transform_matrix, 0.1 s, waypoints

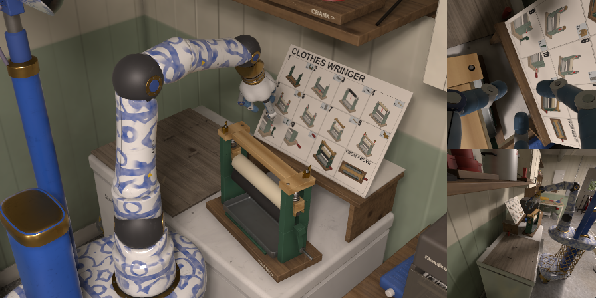R 537 85 351, 48 17 -86, 61 -77 19, 39, tips 0 -27 146, 24 14 146, -24 14 146. Base. Camera -436 -832 1121, 55 62 -56, 74 -67 -1
matrix: 0.632 0.606 0.483 0.537 0.612 -0.773 0.169 0.085 0.476 0.189 -0.859 0.351; gripper: 0.039; thumb: 0.000 -0.027 0.146; index: 0.024 0.014 0.146; middle: -0.024 0.014 0.146
base: 0.000 0.000 0.000

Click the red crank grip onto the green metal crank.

matrix: 0.591 0.638 0.494 0.579 0.716 -0.697 0.043 0.173 0.371 0.328 -0.868 0.310; gripper: 0.040; index: 0.025 0.014 0.146
